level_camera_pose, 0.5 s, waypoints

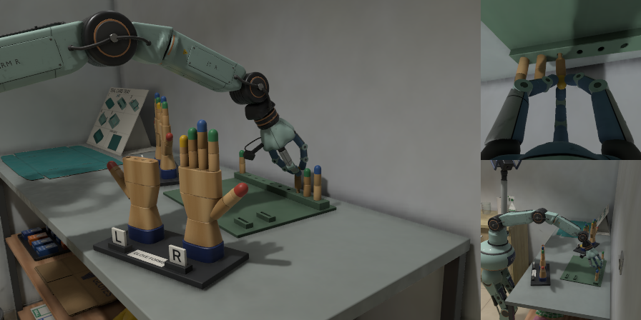R 139 280 1097, 48 85 20, 7 -27 96, 12, tips 0 -13 146, 13 8 146, -12 7 146. Base. Camera 372, -1 22 97, 100 3 0
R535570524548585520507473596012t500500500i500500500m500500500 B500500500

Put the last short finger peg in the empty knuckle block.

R523557514545587523499475597000t500516491i479487486m520489487
